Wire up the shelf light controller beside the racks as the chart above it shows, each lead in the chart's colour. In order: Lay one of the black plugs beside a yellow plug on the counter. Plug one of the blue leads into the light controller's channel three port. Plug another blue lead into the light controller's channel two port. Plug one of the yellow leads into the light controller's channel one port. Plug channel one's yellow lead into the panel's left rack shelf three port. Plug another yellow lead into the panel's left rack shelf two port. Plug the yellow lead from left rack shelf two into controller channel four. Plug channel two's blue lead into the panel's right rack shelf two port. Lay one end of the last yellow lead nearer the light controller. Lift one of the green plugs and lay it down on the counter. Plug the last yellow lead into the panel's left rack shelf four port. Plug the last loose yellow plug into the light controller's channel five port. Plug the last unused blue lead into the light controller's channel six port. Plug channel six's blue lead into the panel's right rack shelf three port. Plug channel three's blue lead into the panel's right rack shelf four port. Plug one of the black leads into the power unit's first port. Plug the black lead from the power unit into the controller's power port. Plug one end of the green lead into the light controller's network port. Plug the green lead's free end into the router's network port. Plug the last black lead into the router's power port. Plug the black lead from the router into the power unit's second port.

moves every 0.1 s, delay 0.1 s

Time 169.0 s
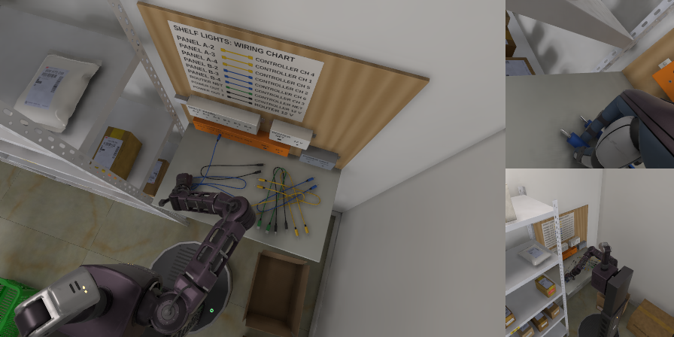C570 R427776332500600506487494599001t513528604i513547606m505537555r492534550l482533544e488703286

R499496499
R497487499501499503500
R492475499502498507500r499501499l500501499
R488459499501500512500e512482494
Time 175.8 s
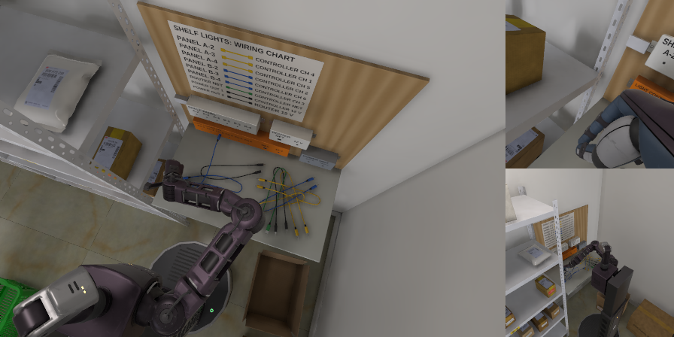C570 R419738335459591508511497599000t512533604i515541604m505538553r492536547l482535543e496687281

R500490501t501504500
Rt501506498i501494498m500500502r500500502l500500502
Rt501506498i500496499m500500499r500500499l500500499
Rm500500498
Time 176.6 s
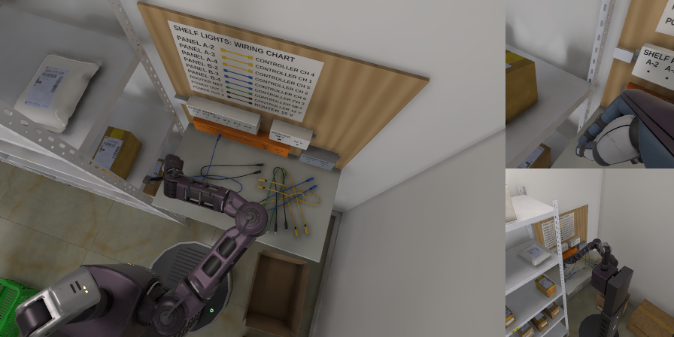C570 R419729335451587509515498599000t512534605i514542605m505537560r492534554l482533549e498683279

R499512494498500490500t501492500i499510501m500500502r500500502l500500501
R503528495498499484500t501488500i499514500m500500503r500500502
R507544497498499481500i499512500e485507513
R510553500497499481500r500500501l500500501
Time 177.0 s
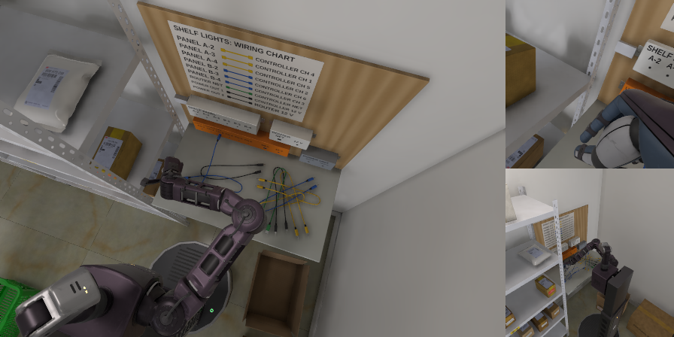C570 R420735334462592507515499599002t512528605i514550606m505537561r492534554l482533549e495683281

R510555503497499483500i499503500
R509555504497499483500
R507551504498500484500
R504539502499500486500e479516512
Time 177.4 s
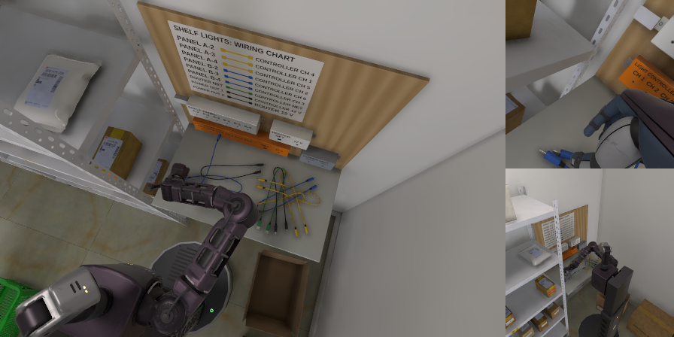C570 R425757335485599502513500599012t513522605i513557605m505537562r492534555l482533550e488691287

R501526501499500490500e484507509
R499512500
R499504500500500498500
hold
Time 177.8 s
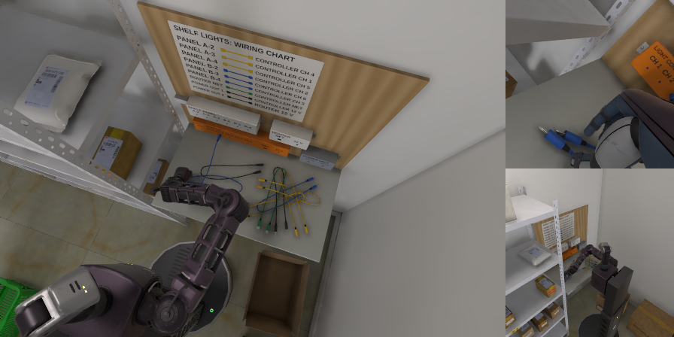C570 R427769335499600500513500599012t513522605i513557605m506537562r492534555l482533550e482696291

R500499499
Rt500503500i500498500
R502503499502500500500t500505499i500496499
R506508498504500499500t500502500i500499500
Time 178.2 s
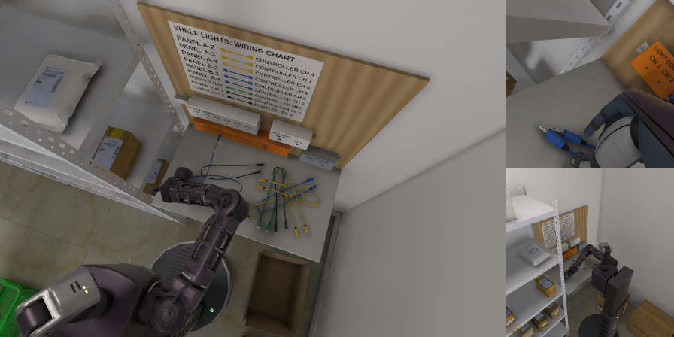C570 R427769335500600500513500599011t513523605i513556605m506537562r492534555l482533550e482695291

R508512497505500499500t500505499i500495499
R506514497504500499500t501511497i502490497m500500497r500500498l501500498
R503513498503500500500t500499500i500500501m499500500r500500501l501500500
R501511499m500500501r500500501
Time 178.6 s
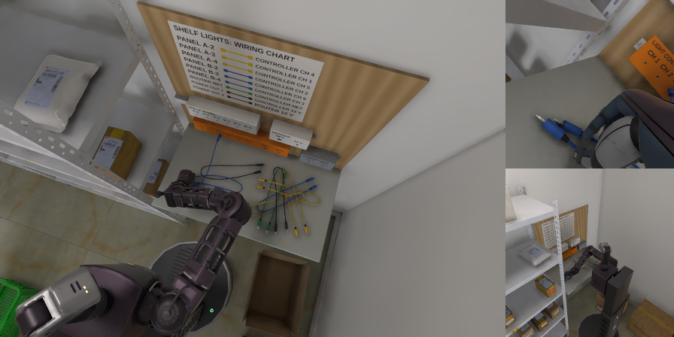C570 R430774335501600506513494599000t513531603i514548603m506537561r492534554l482533549e484699289

R500506499i499506502l500500501
hold
R496500500
R492500500
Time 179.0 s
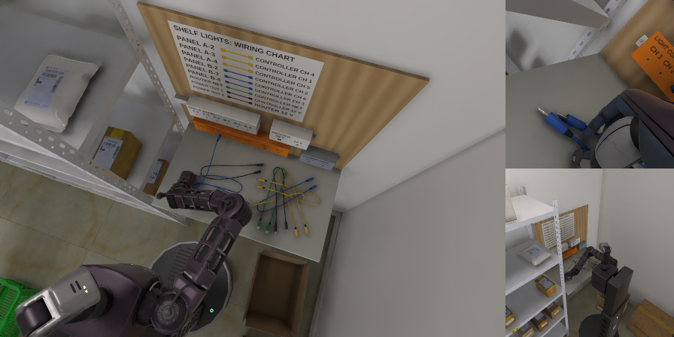C570 R431776335501600507512493599008t513525604i513554606m506537563r492534556l482533550e484702289

R489500501
R489500501
R489499501e490500505
R489499500e490499505
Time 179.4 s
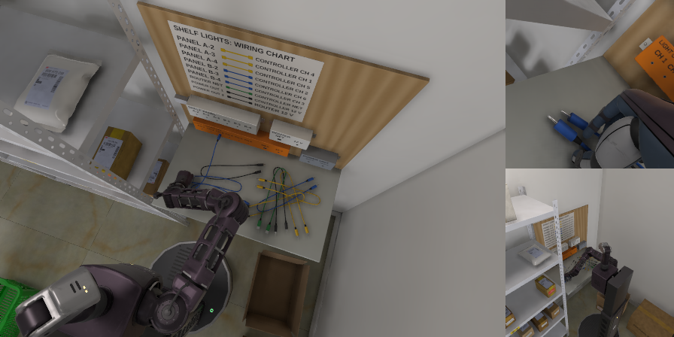C570 R427776335501600507512493599008t513525604i513554606m506537563r492534556l482533550e482703290

R489499500e490499505
R489500500
R492501501
R495503500
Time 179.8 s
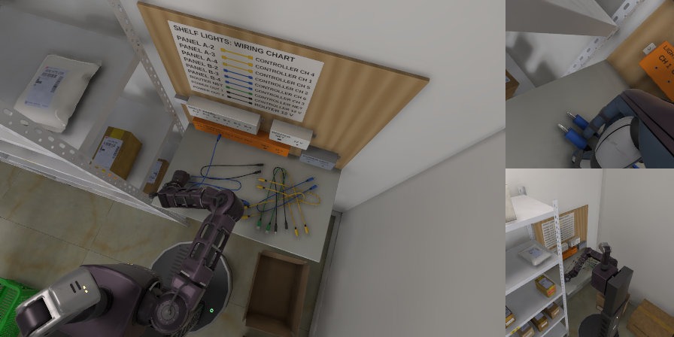C570 R423776336501600507513493599008t513525604i513554606m506537563r492534556l482533550e478703292

R498503500
hold
hold
hold
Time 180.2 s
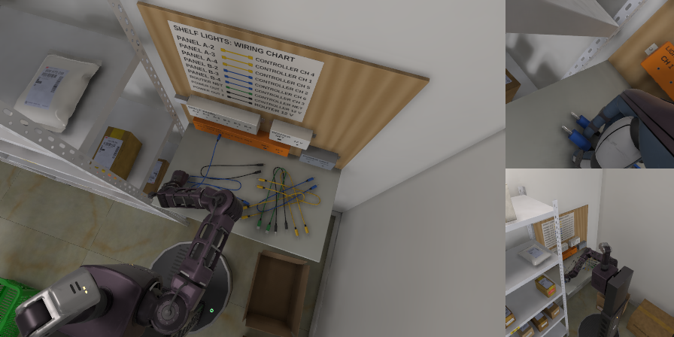C570 R422777336501600507513493599008t512525604i513554606m506537563r492534556l482533550e477703292

R500502500
Rt500504501i500494500
hold
Ri500494500
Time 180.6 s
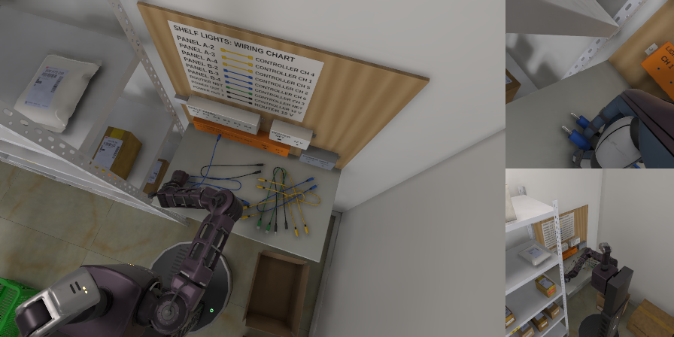C570 R422776336500600507512493599006t512525605i513552606m506537563r492534556l482533550e477703292

R500503500t500507499i501493499
Rt500508499
Rt501506499i501496499
Rt501510497i501491497m500500498r500500499l500500499
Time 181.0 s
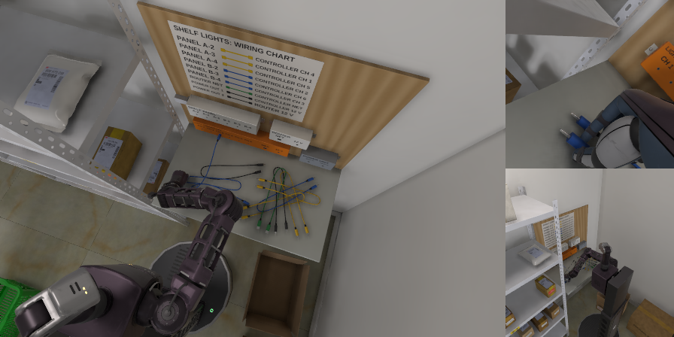C570 R422776335500600507512493599002t512527606i513548606m506537563r492534556l482533550e477703292

Rt502515494i503486494m500500497r500500497l500500498
Rt502516494i503485494
R500504500m500500497l501500498
R500504500m500500497r500500498l501501498
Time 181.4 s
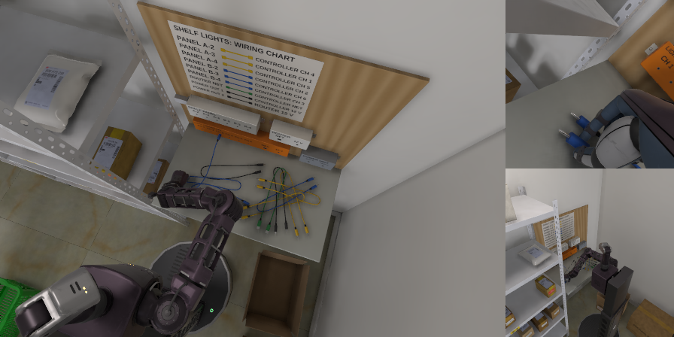C570 R422777335501600507512493599001t513528605i515547606m506537560r492534553l482533548e477703292

R500505500r500500498
R500506500m500500497r500500498l500500498
hold
Rm500500498r500500498l500500498
R500506501m500500498r500500498
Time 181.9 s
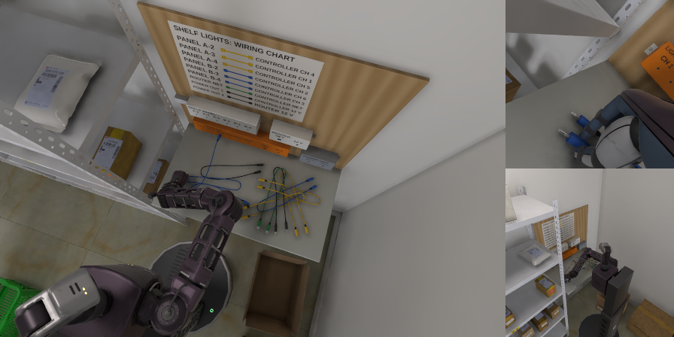C570 R422777335500600507513493599001t513529604i516547606m506537556r492534551l482533546e477704292

hold
Rt503515495m500501498r500501498l500501499
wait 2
R500500501
R499494501r499501499l500501499
R499487501
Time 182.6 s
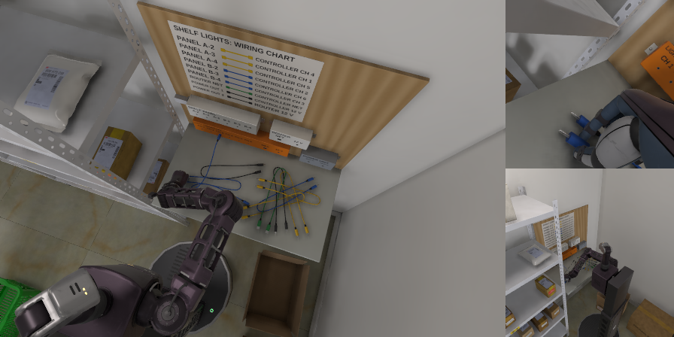C570 R422776335501600507513493599001t513529605i516547606m506538553r492535548l482534544e478703292

R499483499
R499488498
R499495499
hold
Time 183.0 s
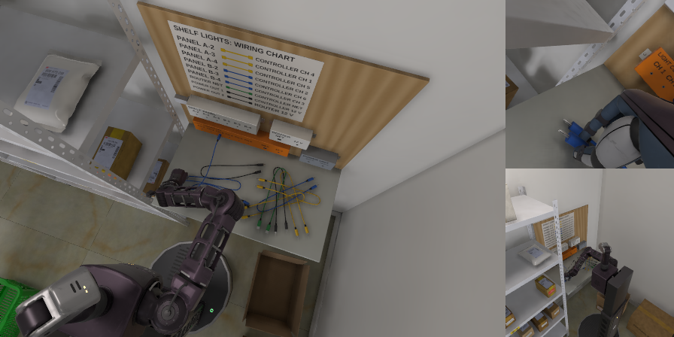C570 R422772336501600507512493599001t513529605i516547606m506538553r491536547l482535543e479700292

hold
hold
R497504493t504514495r500501500
R495509488e496505501
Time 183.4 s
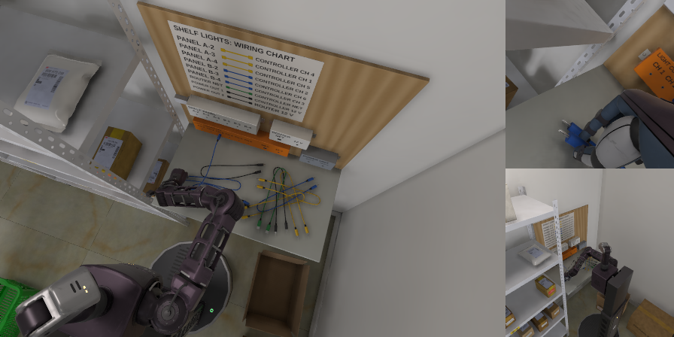C570 R422771336501600507513493599001t513529605i516547606m506538553r491536547l482535543e479700292

R495512487
R496511491t502511497i500488495
R498508495t500504499i500496499
Rt499499500i500501500
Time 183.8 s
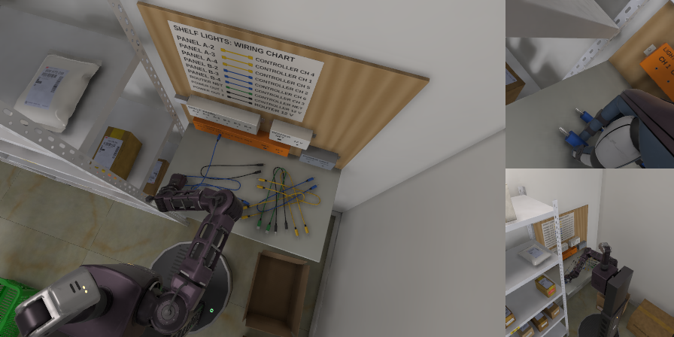C570 R421776331501600507512493599002t514528605i515547606m506538553r491536547l482535543e478703292

Rt500497500i501504500
Rt500495500i501505500
Rt499493499i499508499m500499504r500498503l500498502
Rt499497500i498506500m500500505r500499503l500499502
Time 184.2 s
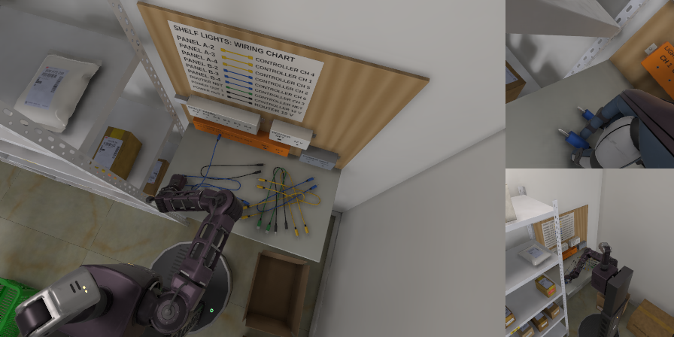C570 R421776331501600507512493599008t514524605i516552606m506538553r491536547l482535543e477704292

Ri497503500m500500505r500499504l501498505
Rt499501500i498500500m500500505l500499503
Rr500498503l501498503
Rr500498503l500499502
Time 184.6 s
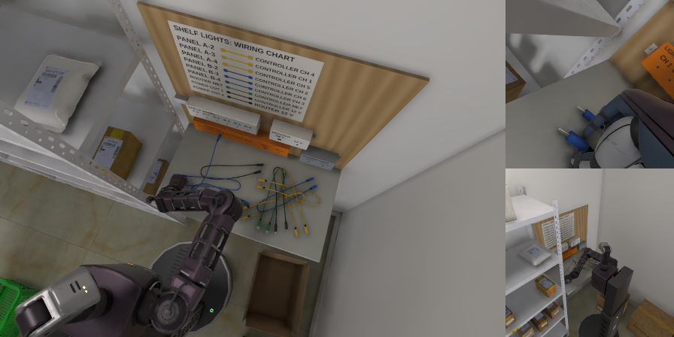C570 R421776331501600507512493599012t513522605i513556606m506537560r491535552l482533547e477704292

Rm500500501
Rm500500501r500500502
Rl501501501
R499496500t500498500i500502500
R499491500r500501501
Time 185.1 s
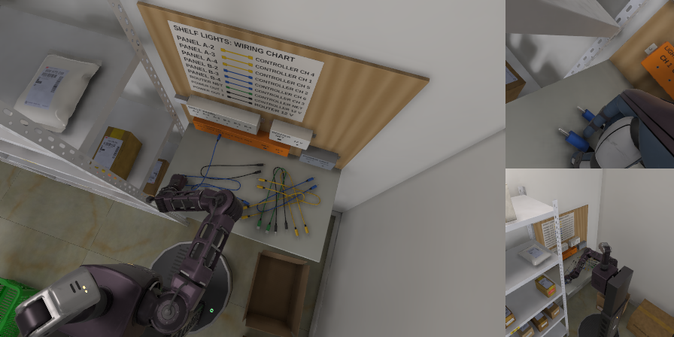C570 R421776331501600507512493599011t513523604i513556606m506537562r492533555l482533549e477704292

R499484499l500500501
R499477499
R499478499
R499487500
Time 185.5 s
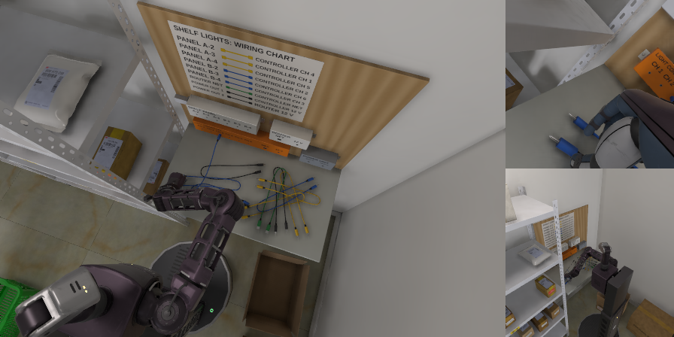C570 R421769331501600507513493599014t512521604i513558606m506537562r492534556l482533550e479700292

hold
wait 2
Rt500497501i499505501
Rt500487502i499515502
Rt500477501i500525500
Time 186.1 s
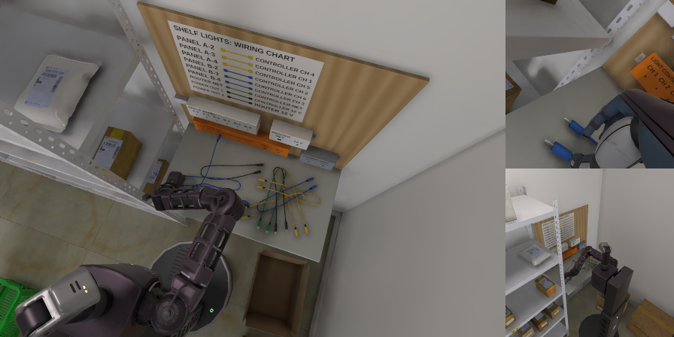C570 R421767331501600507512493599015t512520605i513559606m506537562r492534556l482533550e479698292

Rt501474498i501525497
Rt501480496
Rt500489497
Ri500503499
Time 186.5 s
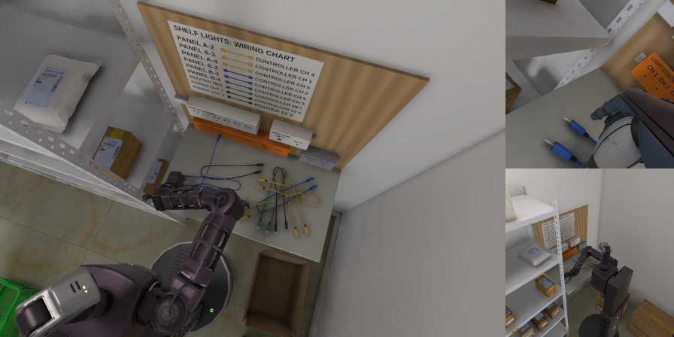C570 R421767331501600507512493599055t513494605i513586605m506537562r492534556l482533550e479698292

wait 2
Rt500506501i499495501
Rt501511499i500489497
Rt500515493i500489496
Rt500514487i500487486
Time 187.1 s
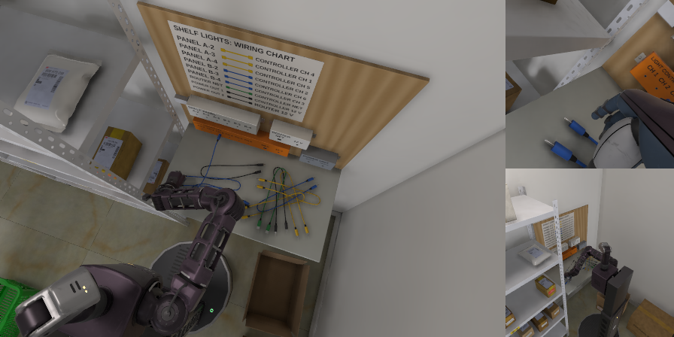C570 R421767331501600507512493599052t513495604i512583605m506537562r492534556l482533550e479698292

Rt500510488i500489489
Rt501511493i501490493
Rt501511497i502490498
Rt501511499i501490499
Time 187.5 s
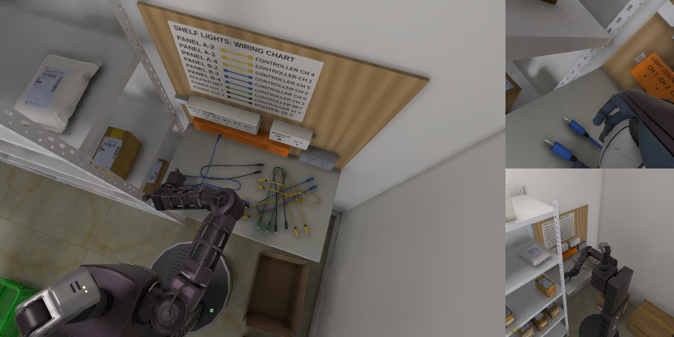C570 R421767331501600507512493599029t513511591i513567592m506537562r492534556l482533550e479698292

Rt500505499i501495498r500500499l500500499
Rt499499500i500496500r500499500l500500499
Rt500498500r500499500l501500500
Rt500500501r500500501l500500501
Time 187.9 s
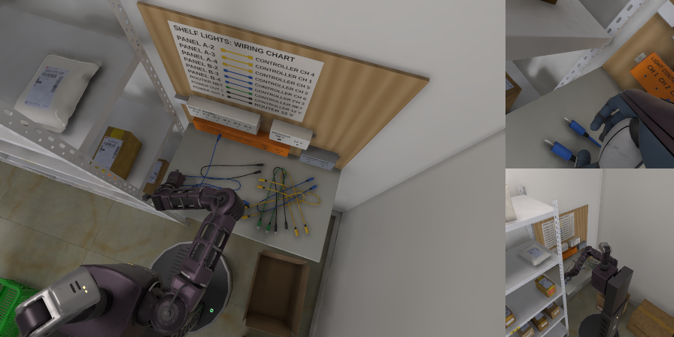C570 R421767331501600507512493599015t514520590i514558591m506537562r492534555l482533550e479698292

Rt501503500r500501500
Rt500505499i501495498l500500499
Rt501512496i502488495m500499498r500500498l500500498
Rt500502499i500498499m500499500r500500499l501500500
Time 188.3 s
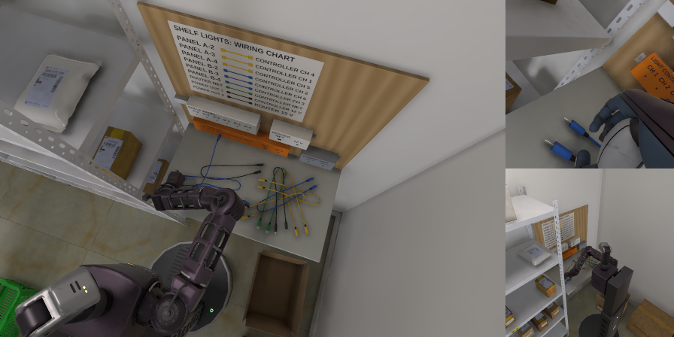C570 R421767331501600507512493599013t514521590i514556591m506537562r492534556l482533550e479698292

Rt500498501i499505502m500500501r500500501l500500501
Rr500500501
hold
hold
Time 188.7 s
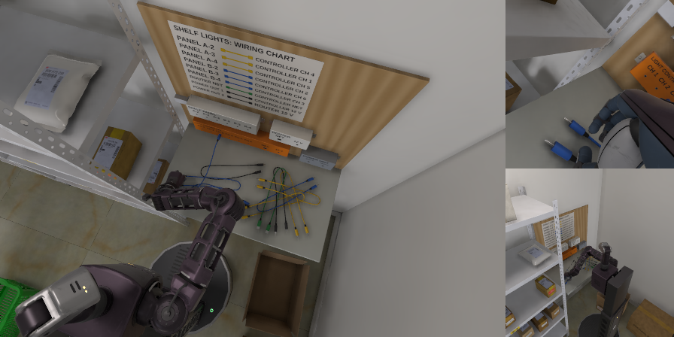C570 R421767331501600507512493599010t514523590i514556591m506537562r492534556l482533550e479698292

R499509499498497500500e497500501
R499518499496495500500e498506500
R499523500495494500500e500510499
R499523500495495500500e499512499
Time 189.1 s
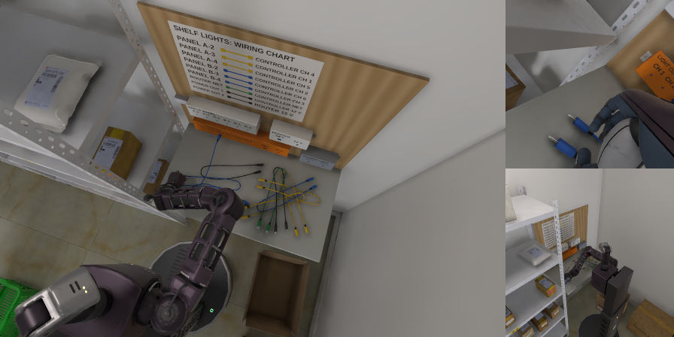C570 R421771331500600504509496599012t514522590i514557592m506537562r492534556l482533550e479699292

R499518499497496500500e497509500
R499512499
R499507499
R499504500
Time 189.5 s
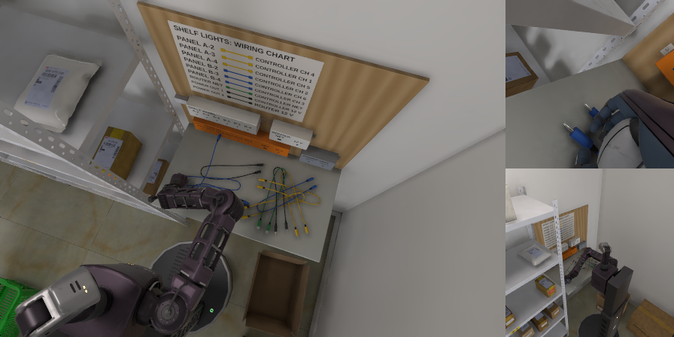C570 R421778331500600500504500600012t514522590i514557592m506537562r492534556l482533550e478703292

hold
hold
R499500499
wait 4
R499500500
R499501500
Rt501505500i501495500
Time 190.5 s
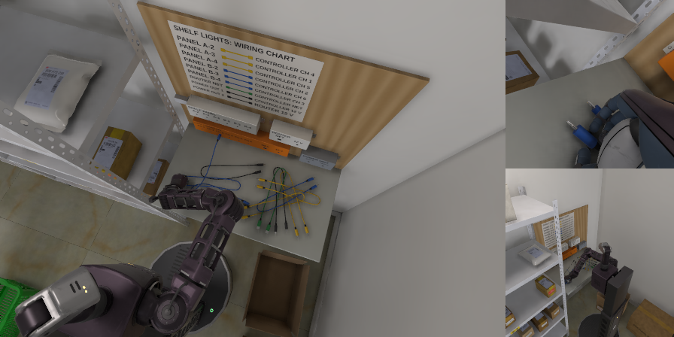C570 R421780331500600500504500600012t514522590i514557592m506537562r492534556l482533550e478704292

hold
Rt500504500i500495500
Rt500502500i500495500
Ri501495500
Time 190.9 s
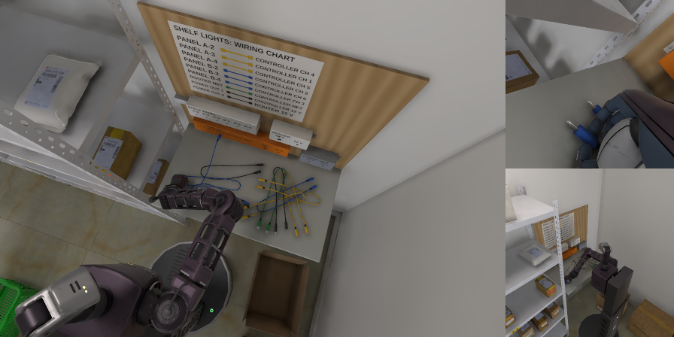C570 R421780331500600500504500600006t515526591i515552592m506537562r492534556l482533550e478704292

Rt500497500i501495500
R499500499t500498500i500499500
Rt500502498i500498498m500500499r500500499l500500499
Rt500504498i500497498m500500497r500500497l501500498
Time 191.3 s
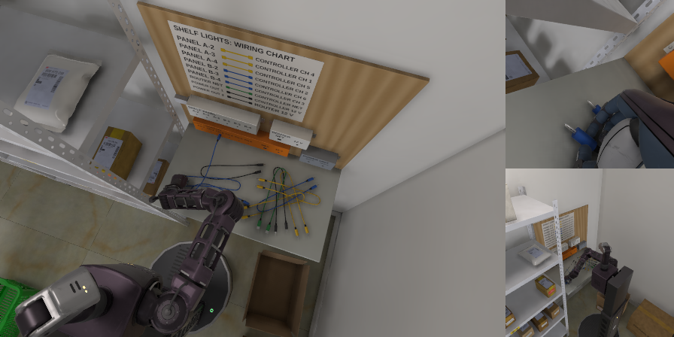C570 R421780331500600500504500600005t515525591i516548592m506537562r492534556l482533550e478704292

Rt501505498i501496498
R499501500m500500497l501500498
Rt500504499m500500497r500500498l500500498
Ri500496499r500500498
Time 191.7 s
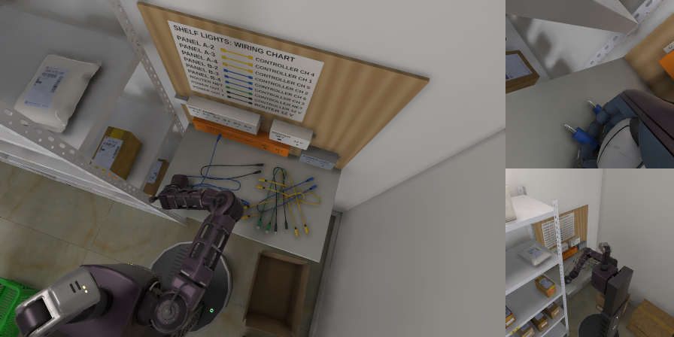C570 R421780331500600500504500600003t515527590i516547591m506537559r492534553l483533548e478704292

R499500499m500500497r500500498l500500498
Rr500500498
R499501499
Ri501496498m500500498r500501498l500501499
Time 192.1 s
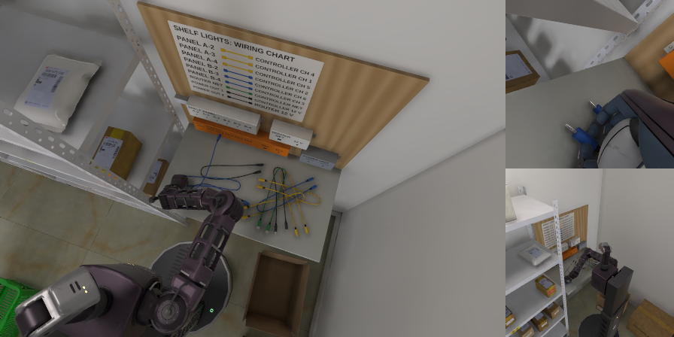C570 R421780331500600500504500600002t514527590i515547592m506537556r492534551l482533546e478704292

hold
hold
hold
Rt501504499r500501499l500501499
hold
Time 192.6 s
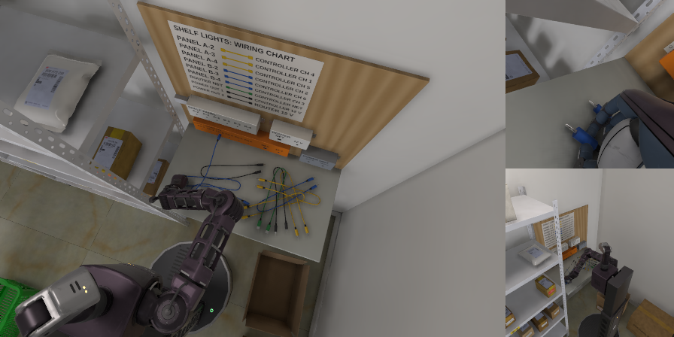C570 R421780331500600500504500600002t514527590i516547591m506537554r492535549l482534544e478704292

hold
R499497500
R499493500
R499490500
R499489499
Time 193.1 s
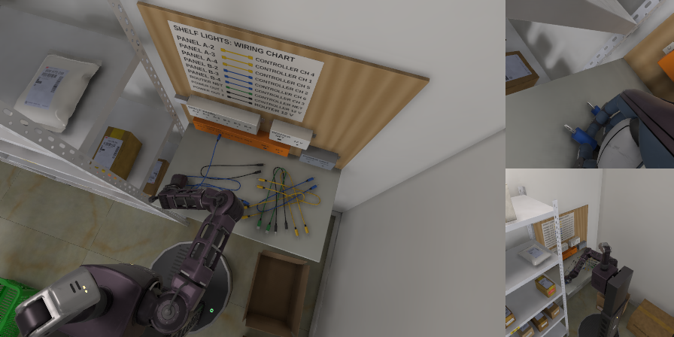C570 R421779331500600500504500600002t515527590i516547591m506537554r492535548l482535544e478704292

R499489499
R499490499
R499493500
hold
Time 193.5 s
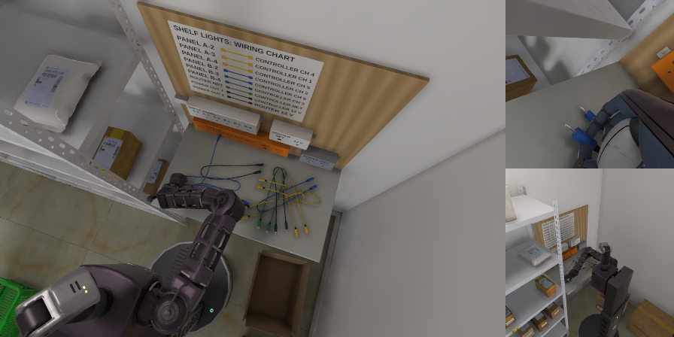C570 R421775331500600500504500600002t515527590i516547591m506537554r492535548l482535544e479701292

hold
hold
R496494499501500504500
R493486500501499509500
R492472502500501515500e516488493
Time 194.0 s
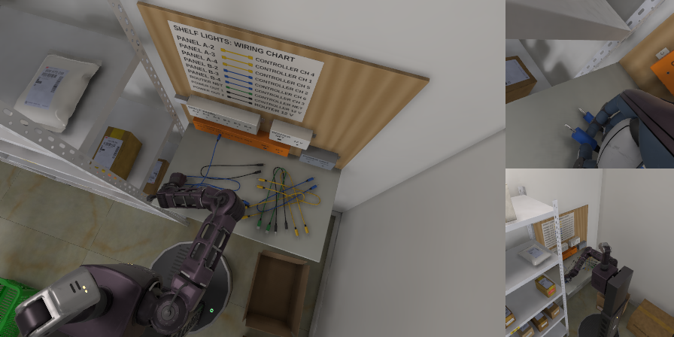C570 R420774331498600500504500600002t515527590i516547591m506537554r492535548l482535544e480700291

R491459504498504519500e520482491
R492450506497507520500e520479490
R494445508497509520500e519478490
R499443509498510519500
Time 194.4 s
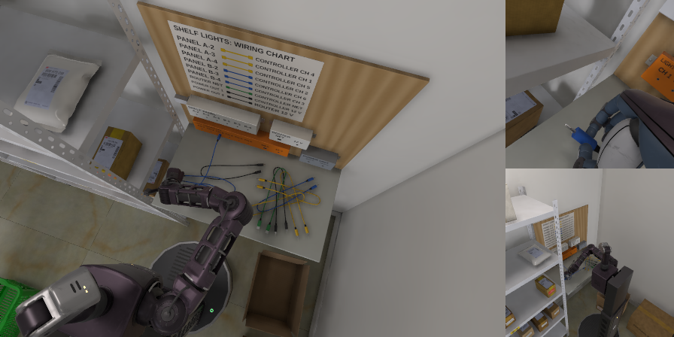C570 R417759333475597500508503600002t515527590i516547591m506537554r492535548l482535544e487695288

R503443508498510519500
R507443507499509520500e522481482
R510443506500509520500
R511443505500509520500
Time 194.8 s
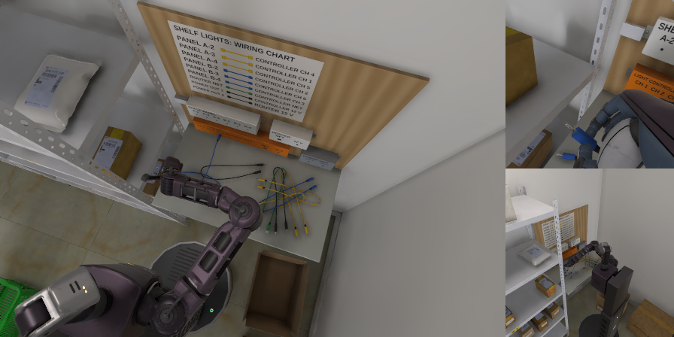C570 R417736336450587503520508598002t515527590i516547591m506537554r492535548l482535544e494687282

R510443503500508520500
R508443502500508520500e517487481
R507443501501508519500e513485483
R506442501501509515500
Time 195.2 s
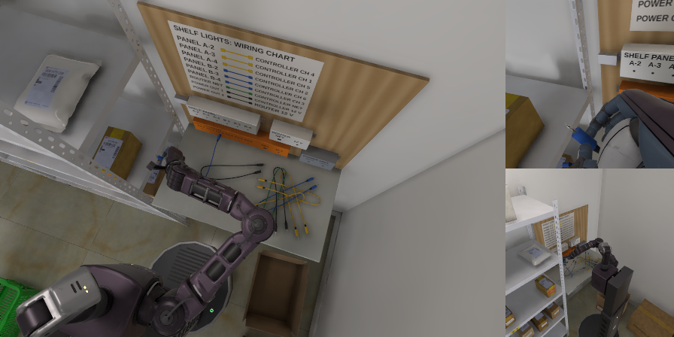C570 R421713338429570511529515595002t515527590i516547591m506537554r492535548l482535544e502681274

R504442500501510511500
R503441500502511510500
R503442499502512510500e499476492
R504442499502512511500e499476491
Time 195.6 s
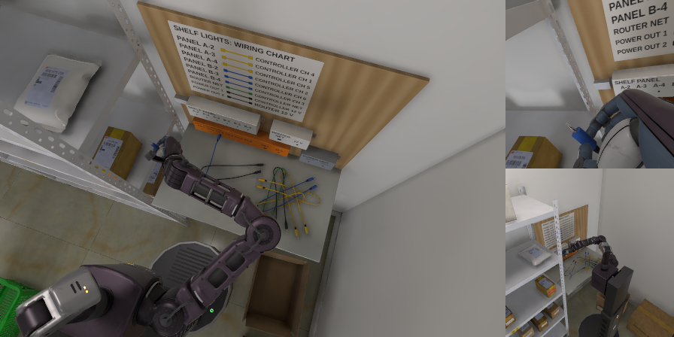C570 R423689339420556522538519590002t515527590i516547592m506537554r492535548l482535544e504674270

R505442499502512512500e497477492
R505443499502511513500e497480492
R505443498502511514500e496480493
R505442498502511516500e496481493
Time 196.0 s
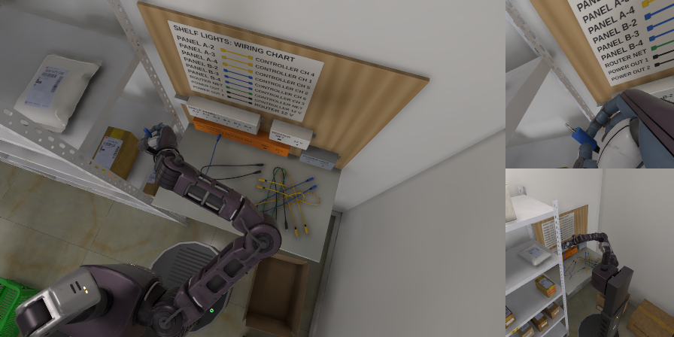C570 R426666339417541537549524584002t515527590i516547592m506537554r492535548l482535544e503664267

R506443497502511517500
R506444497503511518500
R506443497503510518500
R506443498503509519500
